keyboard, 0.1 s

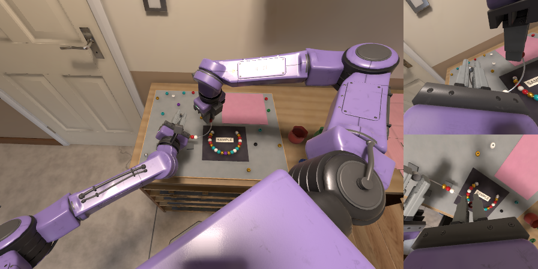R 25 545 410, 0 100 9, 77 -6 64, 14. L -76 532 409, 18 14 97, 81 54 -23, 13. Base. Head -32 58. Camera 1504, 0 85 53, 100 0 0

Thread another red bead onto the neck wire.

R> z16 L> x13
